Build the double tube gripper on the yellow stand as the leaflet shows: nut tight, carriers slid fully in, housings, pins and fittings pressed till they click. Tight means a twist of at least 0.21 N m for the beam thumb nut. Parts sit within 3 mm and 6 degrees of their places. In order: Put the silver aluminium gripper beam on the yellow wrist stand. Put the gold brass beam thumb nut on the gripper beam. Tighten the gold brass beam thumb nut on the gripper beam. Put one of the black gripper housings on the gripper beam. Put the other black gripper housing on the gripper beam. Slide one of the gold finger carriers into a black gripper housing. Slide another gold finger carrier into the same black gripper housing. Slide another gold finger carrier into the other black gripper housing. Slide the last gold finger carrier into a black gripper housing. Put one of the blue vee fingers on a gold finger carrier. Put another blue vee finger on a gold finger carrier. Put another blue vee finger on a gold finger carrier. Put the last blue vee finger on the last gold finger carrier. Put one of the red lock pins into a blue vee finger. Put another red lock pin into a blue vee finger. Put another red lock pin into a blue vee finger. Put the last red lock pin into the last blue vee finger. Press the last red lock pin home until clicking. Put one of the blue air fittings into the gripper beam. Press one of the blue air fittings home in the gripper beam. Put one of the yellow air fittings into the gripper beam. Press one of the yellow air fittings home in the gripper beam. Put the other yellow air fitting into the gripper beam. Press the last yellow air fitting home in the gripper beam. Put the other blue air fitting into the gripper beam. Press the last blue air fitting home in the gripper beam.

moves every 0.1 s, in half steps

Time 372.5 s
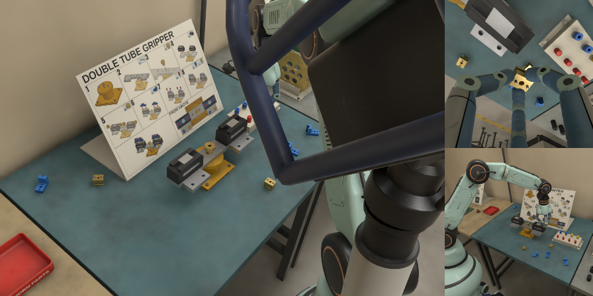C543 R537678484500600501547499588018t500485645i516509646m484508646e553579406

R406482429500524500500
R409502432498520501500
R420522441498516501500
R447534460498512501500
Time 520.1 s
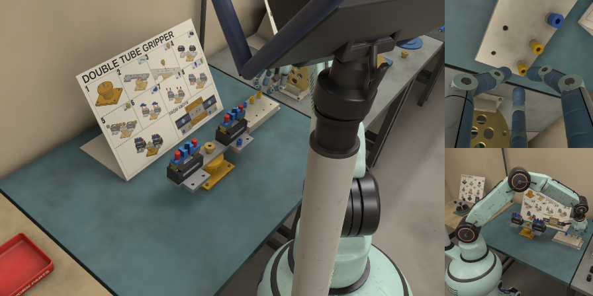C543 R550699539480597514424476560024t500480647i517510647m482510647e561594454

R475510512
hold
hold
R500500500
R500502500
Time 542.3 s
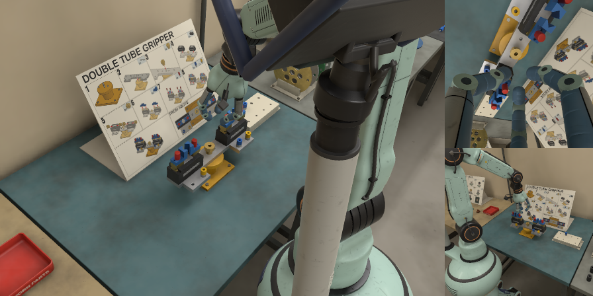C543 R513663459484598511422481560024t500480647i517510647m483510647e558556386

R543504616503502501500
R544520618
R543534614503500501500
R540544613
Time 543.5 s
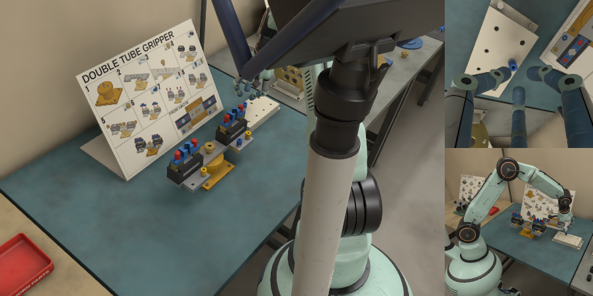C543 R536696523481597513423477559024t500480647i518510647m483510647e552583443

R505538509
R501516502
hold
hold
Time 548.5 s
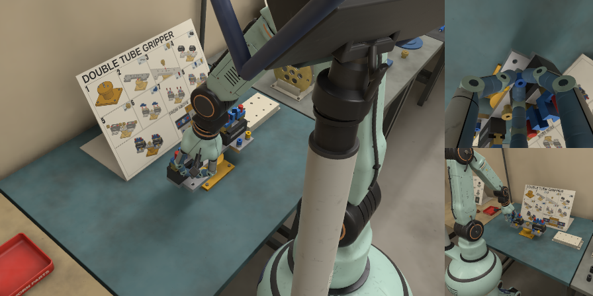C543 R499690432486598513423481560009t500488646i512506646m490506646e550558392

R499510498
hold
hold
R500500500
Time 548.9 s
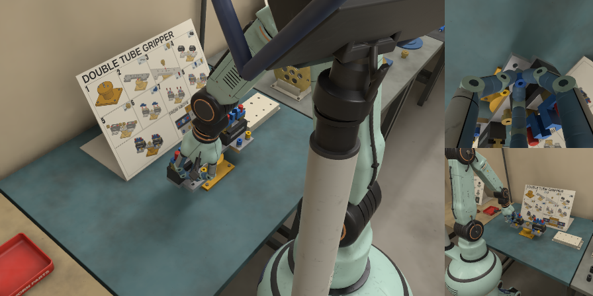C543 R499691432486598513423481560009t500488646i512507646m490506646e549559393

R501504497499500503500
R503508497
R503510497
R501510497
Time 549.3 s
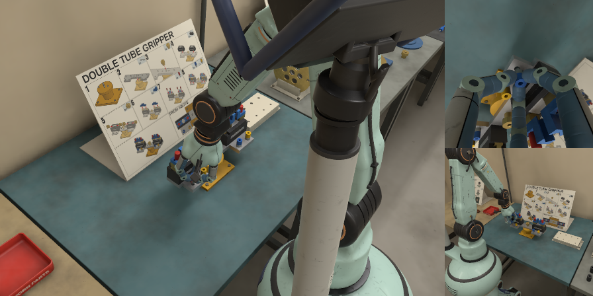C543 R500693431484598512423480560009t500488646i512507646m490506646e548559394

R500510500
R500510500
R500510500
R500510500
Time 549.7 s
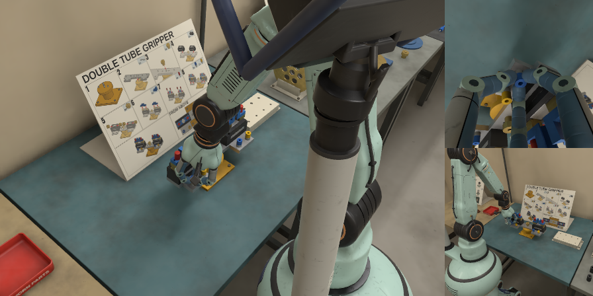C543 R500695431485598512423480560009t500488646i512507646m490506646e546560395

hold
R500502500
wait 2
Rt500505498i493496496m507496496
R500500500t500501500i499500500m501500500
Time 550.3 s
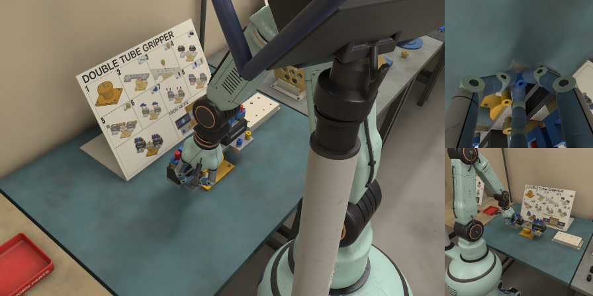C543 R500695431484598512423480560010t500488646i513507646m489507647e546560395

Rt500498500i502501500m498501500
R500500500t500496500i503502500m497502500
R500496500t500499499i501500499m500500499
R500492500t500498500i502501500m498501500
R498490501t500497500m497502500
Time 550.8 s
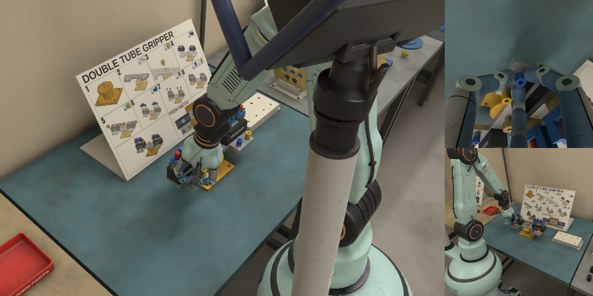C543 R500695431485598512423480560015t500486646i515508646m487508646e547560395

R498490501
R498490501m498501500
R498488501t500498500
R496488501
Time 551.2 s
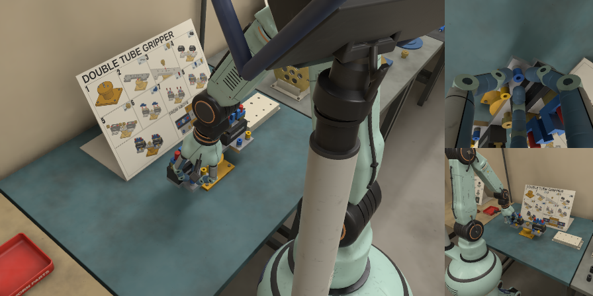C543 R499692431485598512423480560020t500482646i516509646m484509647e548559393

R496490501t500499501
R496492501t500504501i496498500m504497500
R498498501
Rt500505500i496498500m504497500
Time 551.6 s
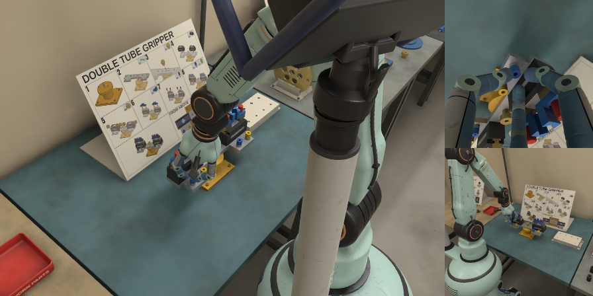C543 R499691431484598512423480560015t500484647i514508647m487508647e549559393

R500502500t500506500i496498500m505498500
R500502500t500506500i496498500m505498500
R500504500t500506500i496497500m505498500
Rt500506500i495497500m505497500
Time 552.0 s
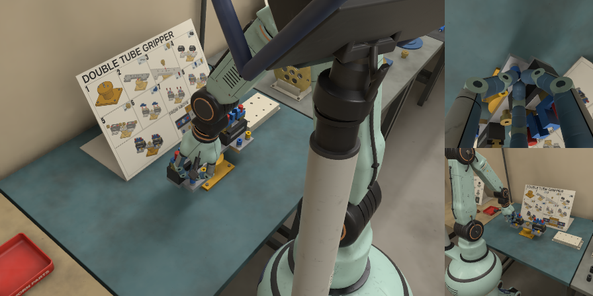C543 R499691431485598512423480560004t500491647i509505647m492505647e549559393

R500502500t500501500i495497500m505497500
R499506503t500502499i497498499m502498499
R497510503t500505497i495497497m505497496
R498512501t500509495i491495493m510494493
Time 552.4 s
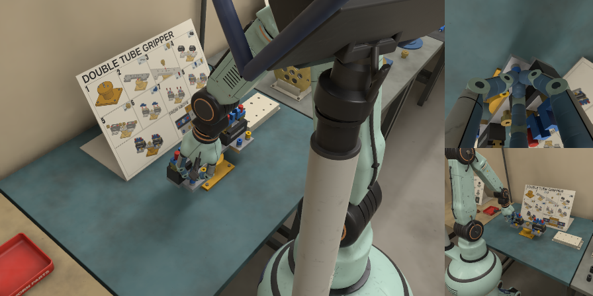C543 R499691431485598512423480560000t500492647i507504647m493504648e548559393

R497516503t500512493i486493490m514492490
R497518503t500512494
R496522501t500510495i488493492m513491491
R497500503t500508497i491495495m510493494
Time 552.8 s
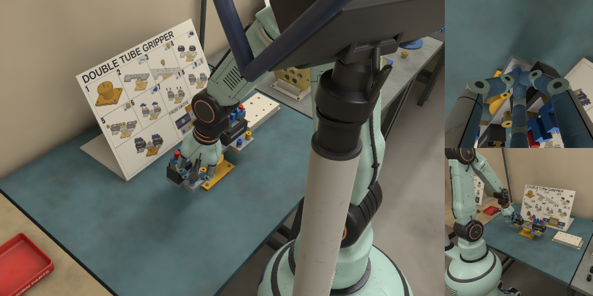C543 R499692431484598513423480560000t500494646i506504646m493505647e548559394

Rt500506498i494496497m508494496
Ri494496497m508495496
Rt500508496i492496495m509495495
Rt500509496i491495495m510494494
Rt500510495i490495494m511494493
R496498501t500508496i491495495m509494494
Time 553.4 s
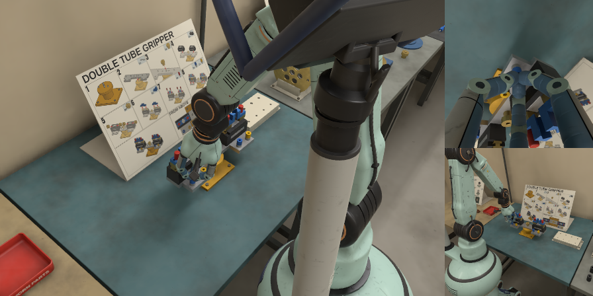C543 R499692431485598512423481560000t500493647i506503646m494504646e548559393

R494490502t500503497i496498497m504498497
R504474505499496498500t500492499i507505500m492504500
R520456510499490496500t500477500i521512501m479512501
R541440516498480492500t500477501i520512501m479512501
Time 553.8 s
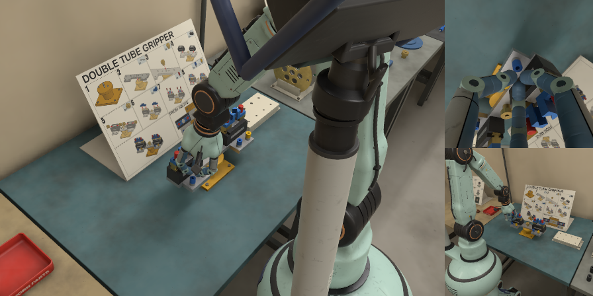C543 R501686432486598511420482558014t500484646i513507646m488507646e553558390

R558428523496468489500
R569422531495460485500
R574422533493456483500
R574430533493460483500
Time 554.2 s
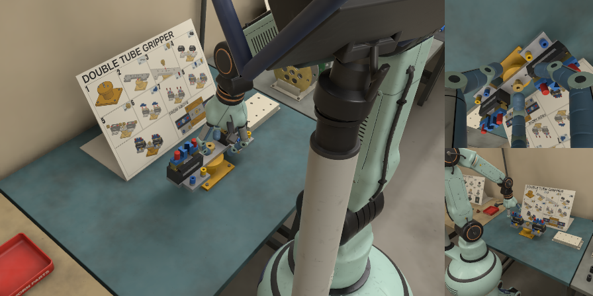C543 R515670438493600505406491534047t500468647i527516647m472516647e563556380

R573438531493466485500
R563456526494474489500
R543480518496484493500
R525496511499492496500
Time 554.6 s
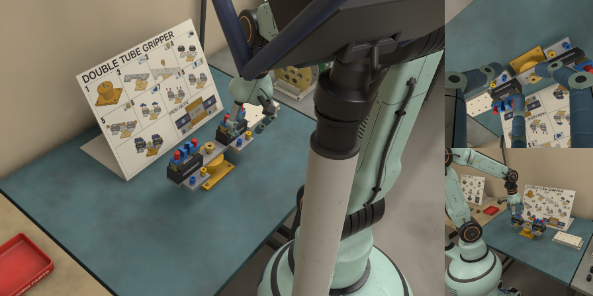C543 R527661443498600501401498516048t500468647i527516647m472516647e564556375

hold
hold
hold
hold
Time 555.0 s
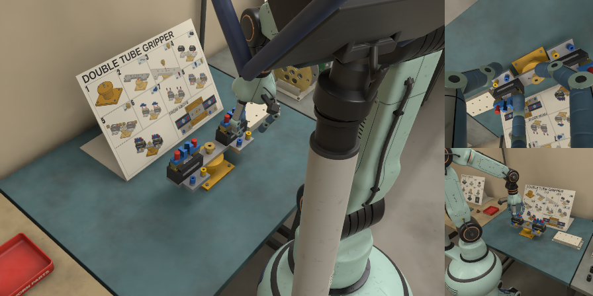C543 R529660444499600500401499514048t500468647i527516647m472516647e563556375

hold
hold
hold
hold
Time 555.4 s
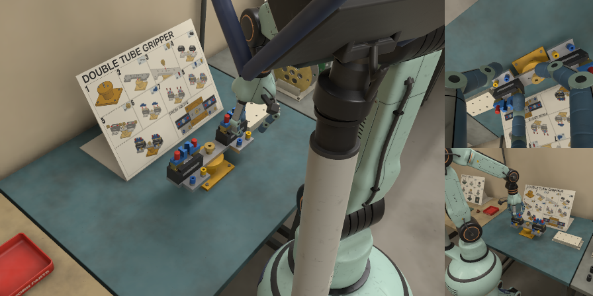C543 R529661444500600500401499514048t500468647i527516647m472516647e563556375

hold
hold
hold
hold
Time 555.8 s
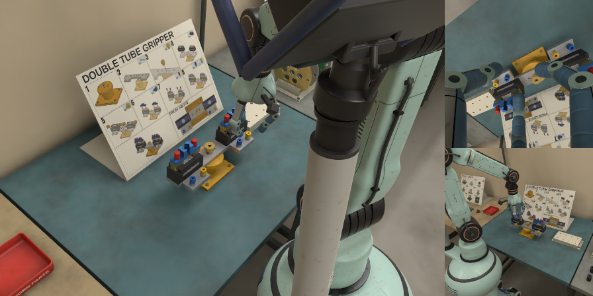C543 R529661444500600500401500514048t500468647i527516647m472516647e563556375

done
